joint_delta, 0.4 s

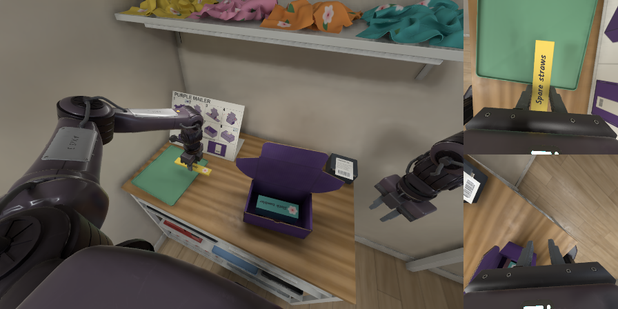R joints 112 44 -126 90 -69 16 1, 528 -280 219, 0 0 -100, -73 -69 0, 30. L joints 86 53 -115 75 -67 -4 25, 512 424 90, 0 17 -98, 100 2 0, 34. Torso joints 822. Base. Camera 128 35 732, 61 29 -74, 43 -90 0

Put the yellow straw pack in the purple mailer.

R499500500500501499500500 L517506540683419448691497 B500500500
